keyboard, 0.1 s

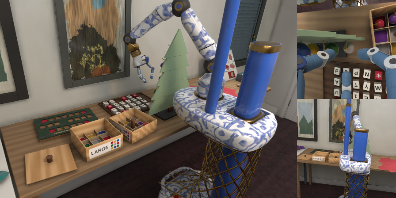R 15 439 1196, 44 89 -14, -90 42 -13, 43, tips 0 -29 146, 26 14 146, -25 15 146. Base. Camera 707, 2 43 90, 100 -6 0

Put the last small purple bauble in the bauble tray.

> d7 r18 w16 k2 q2 l1 x1
